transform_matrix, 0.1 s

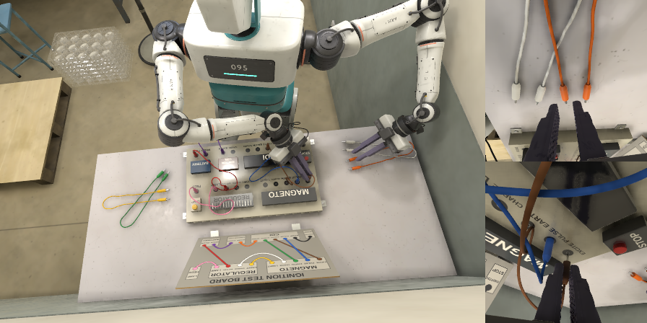R 338 250 74, 39 57 -72, -82 57 0, 10. L 221 434 47, 29 -54 -79, 89 46 0, 21. Base. Camera 666 150 1017, -34 -14 -93, -16 98 -9
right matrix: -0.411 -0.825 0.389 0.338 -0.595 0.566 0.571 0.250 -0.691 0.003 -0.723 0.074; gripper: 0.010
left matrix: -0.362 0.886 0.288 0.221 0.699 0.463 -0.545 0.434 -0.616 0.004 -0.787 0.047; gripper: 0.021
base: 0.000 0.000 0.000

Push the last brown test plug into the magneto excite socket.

right matrix: -0.411 -0.824 0.389 0.338 -0.595 0.566 0.570 0.250 -0.691 0.003 -0.723 0.068; gripper: 0.000
left matrix: -0.363 0.886 0.288 0.221 0.699 0.463 -0.545 0.434 -0.616 0.004 -0.787 0.047
